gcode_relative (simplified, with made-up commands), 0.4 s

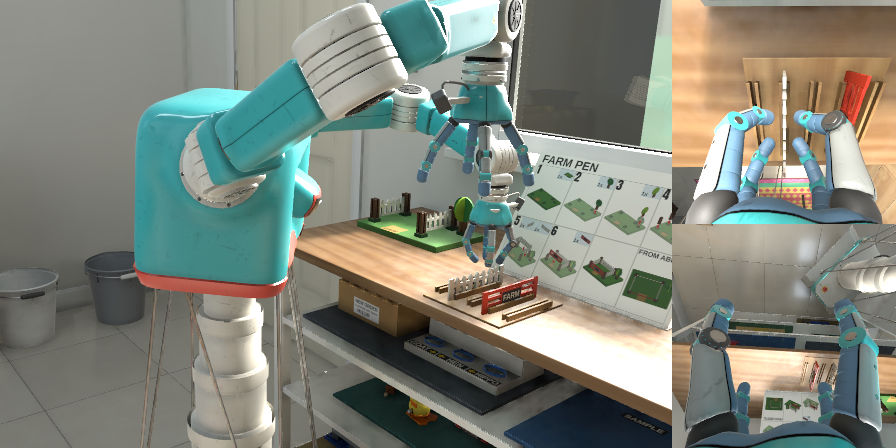R 399 -273 337, 0 0 -100, 0 100 0, 126, tips 0 -73 123, 72 0 123, 0 72 123, -72 0 123. L 513 173 76, 0 -1 -100, 100 -9 0, 34, tips 0 24 123, 24 0 123, 0 -24 123, -24 0 123. Base. Camera 239 -1216 524, -3 96 -27, 100 4 2

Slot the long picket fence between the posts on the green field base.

T2 G91 G1 X2.2 Y0.0 Z-21.3 A0.5 B0.5 C-0.5 S25.1
T2 M100 (thumb) 0.0 -5.0 0.0
T2 M100 (index) -4.3 0.0 0.1
T2 M100 (middle) 0.0 3.6 0.0
T2 M100 (ring) 4.6 0.0 0.1
